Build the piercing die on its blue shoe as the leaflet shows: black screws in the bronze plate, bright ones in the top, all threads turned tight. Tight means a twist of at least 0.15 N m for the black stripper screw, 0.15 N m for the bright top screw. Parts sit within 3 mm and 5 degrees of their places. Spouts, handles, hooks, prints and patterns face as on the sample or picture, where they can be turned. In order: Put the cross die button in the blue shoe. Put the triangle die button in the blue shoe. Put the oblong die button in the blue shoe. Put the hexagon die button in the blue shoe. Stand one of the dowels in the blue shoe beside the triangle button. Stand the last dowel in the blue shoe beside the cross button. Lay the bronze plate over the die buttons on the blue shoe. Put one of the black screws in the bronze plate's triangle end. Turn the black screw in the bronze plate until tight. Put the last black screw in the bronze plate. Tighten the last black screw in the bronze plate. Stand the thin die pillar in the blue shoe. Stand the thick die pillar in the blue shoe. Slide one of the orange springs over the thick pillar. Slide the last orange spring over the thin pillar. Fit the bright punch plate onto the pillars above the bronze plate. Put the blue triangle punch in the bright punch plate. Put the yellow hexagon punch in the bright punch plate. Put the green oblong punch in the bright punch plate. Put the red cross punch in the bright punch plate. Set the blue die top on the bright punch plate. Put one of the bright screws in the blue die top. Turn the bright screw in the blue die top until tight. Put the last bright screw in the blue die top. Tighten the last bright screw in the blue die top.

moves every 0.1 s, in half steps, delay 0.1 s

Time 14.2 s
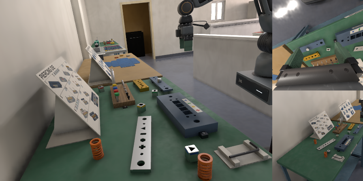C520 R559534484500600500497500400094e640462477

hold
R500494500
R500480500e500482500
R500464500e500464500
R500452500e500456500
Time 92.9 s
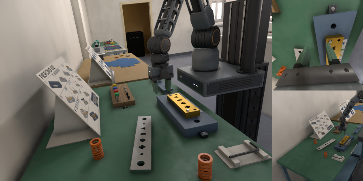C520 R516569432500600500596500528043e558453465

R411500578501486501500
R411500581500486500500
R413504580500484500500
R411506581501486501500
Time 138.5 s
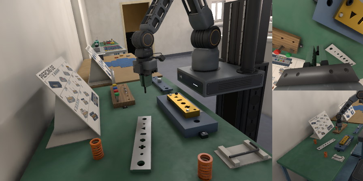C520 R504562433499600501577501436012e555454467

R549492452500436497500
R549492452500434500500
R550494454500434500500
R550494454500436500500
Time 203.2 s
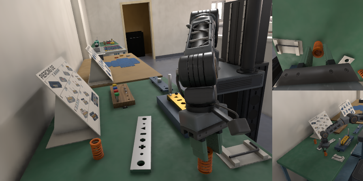C520 R532571334507599484411499455033e559501418

R515404572
R518410584
R520418592
R520428601
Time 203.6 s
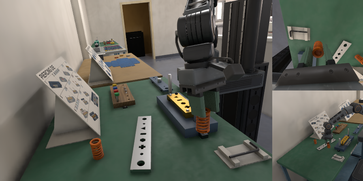C520 R535550348507598484411499455033e562476430

R520436603
R523448603
R522462599
R516490579
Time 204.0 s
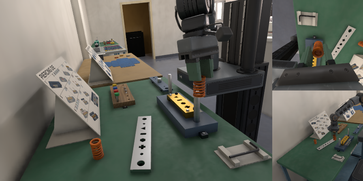C520 R540537370507598484411499455033e569457450

R511514557
R505526528
R501526510
R500516503
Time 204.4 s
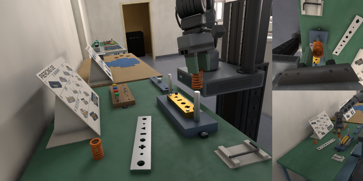C520 R543538382507598484411499455033e572451459

R500506500
hold
hold
R500500500
R500504500
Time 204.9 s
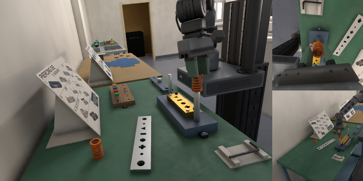C520 R543540382507599484411499455033e571452458

R501508499
R500512500
R500518500
R500526500
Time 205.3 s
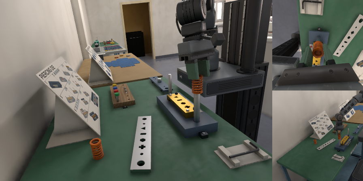C520 R543542382507599485411500455033e571452457

R500538500
R500550500
R500558500
R500558500
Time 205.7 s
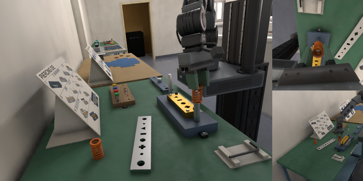C520 R543552382507599485411500455033e570454454

R500558500
R499556501
R500546503
R501536501
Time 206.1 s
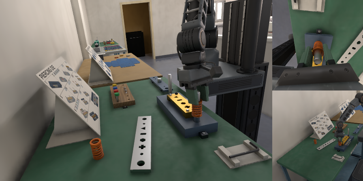C520 R543564382507599485411500455033e567458448

R500524500
R500514500
R500506500
hold
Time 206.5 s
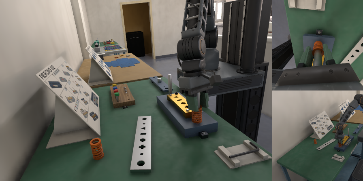C520 R543569382507599484411499455033e565461445

hold
R500500500501500499511
hold
hold
hold
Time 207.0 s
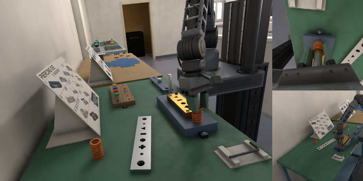C520 R543569382508599485411500455037e565461444

R499498501
R499484501
R500468500
R500454500
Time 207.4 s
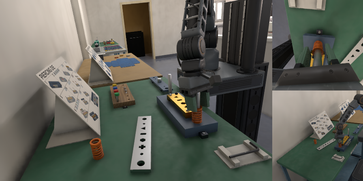C520 R543568382508599485411500455044e565461445

R500444500
R500440500
R497440500500500500504
R479448493
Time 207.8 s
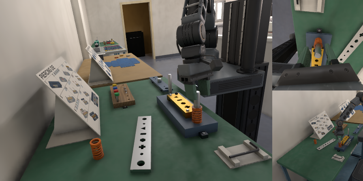C520 R543555382508599485411500455044e569455452

R453460487499502501500
R422478478499510501500
R397492472494522503500
R384504468491536506500
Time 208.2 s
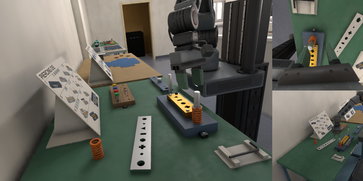C520 R533548379506598484409499458048e566456452

R383510466487548507500
R380514463483556508500
R379518465480558505500
R380522466479556504500
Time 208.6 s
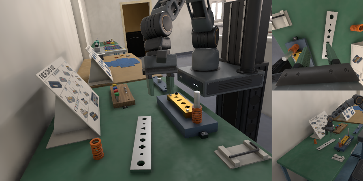C520 R508549372495597475401493490048e555464446

R380524466476556504500
R382526465475556503500
R384530465473552501500
R389538466475542500500
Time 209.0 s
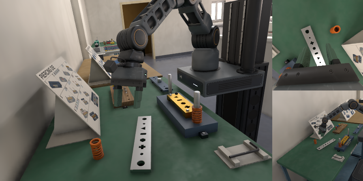C520 R482554365481592464406493532048e544477441

R396546471480532500500
R415554476489518500500
R441558482
R469548491499502501500
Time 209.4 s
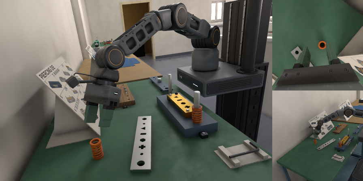C520 R459565358473587458416500554048e531504436

R490534496
R500516497
R501506499
hold
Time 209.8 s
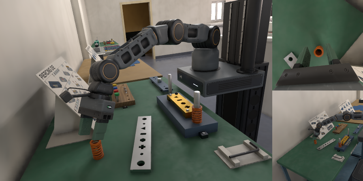C520 R456571357472586458416500555048e530509435

hold
R500506500
R500514500499500501500
R500522500
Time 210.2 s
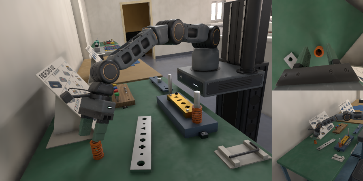C520 R457572357472586458416500555048e530509435

R501524501
R501522501
R500514500
hold
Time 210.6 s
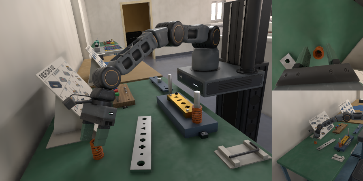C520 R457577357471586457416499555048e530510435

hold
R500500500500500500460
R500500500500500500460
R500500500499500499460
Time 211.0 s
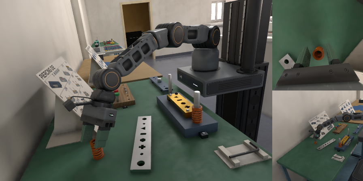C520 R457577357471586457416500555048e530511435

R500500500499500499460
R500500500500500500466
hold
hold
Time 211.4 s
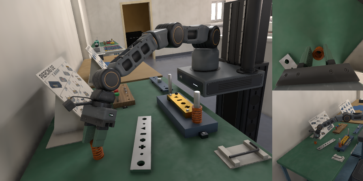C520 R457577357472586457416500555033e530511435

hold
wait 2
R500484500
R503466503
R515442519
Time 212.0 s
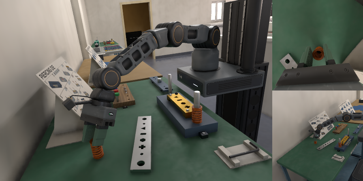C520 R457574357472586457416500555033e530509435

R531426537500498500500
R547422557503492500500
R561430571504484499500
R568440579506474497500
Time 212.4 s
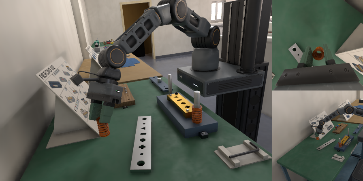C520 R465561366473586456414499551033e534489440

R573446583509466497500
R576452583509460497500
R577454584507456496500
R578458586504454496500
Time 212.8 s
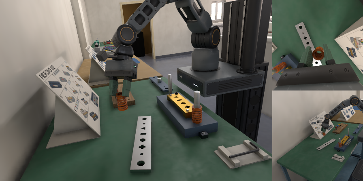C520 R480549384486588455404499528033e544467452

R580462587503454497500
R580464587500454497500
R578466589499454496500
R578468589497454497500
